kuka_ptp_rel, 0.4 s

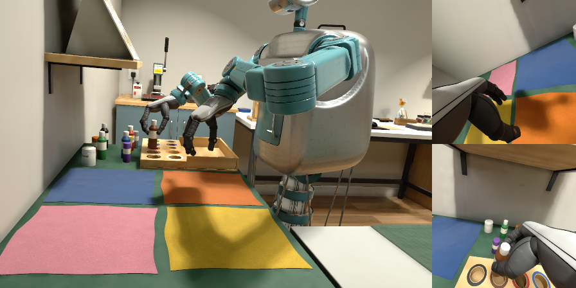R joints 42 32 -48 122 17 -81 88, 510 -93 909, 17 47 -86, 94 -34 0, 22, tips 16 25 124, 21 61 125, 4 64 125. L joints 79 45 -85 139 43 -115 119, 402 203 930, 0 0 -100, -82 -57 0, 60, tips 15 -10 124, 21 -85 125, 4 -84 125. Torso joints 287. Base. Camera 570 1006 1131, -24 -94 -22, -97 23 9

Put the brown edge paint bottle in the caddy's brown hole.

R: PTP_REL {A1 -1.57, A2 0.98, A3 0.00, A4 0.38, A5 -0.76, A6 1.34, A7 0.19}
R: GRIP(7.9)
L: GRIP(59.8)
